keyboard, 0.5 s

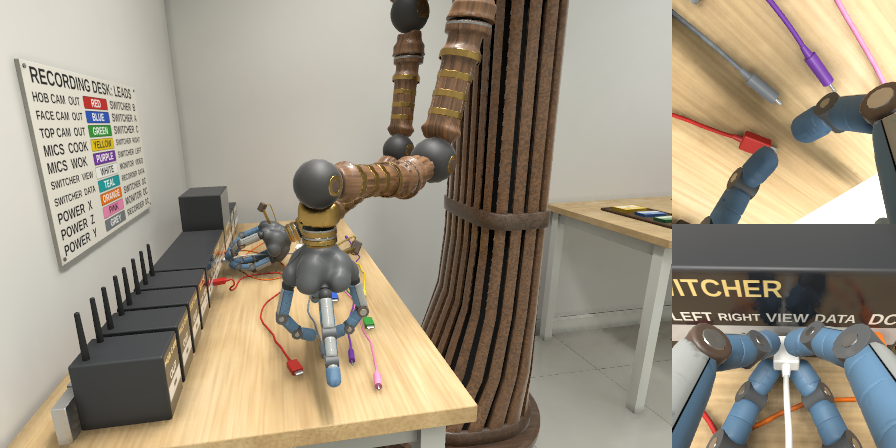R -319 389 1133, -92 35 -15, 12 66 74, 18, tips 0 -18 179, 17 -3 178, 0 20 179, -18 0 179. L -34 382 653, -1 100 0, 99 1 14, 23, tips 0 21 163, 143 0 160, 0 -21 163, -144 0 159. Base. Camera 436, -1 25 97, 100 3 0

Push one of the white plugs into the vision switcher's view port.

R> a1 f3 i1 l3 x15 index -1 0 -1 ring 2 1 -1
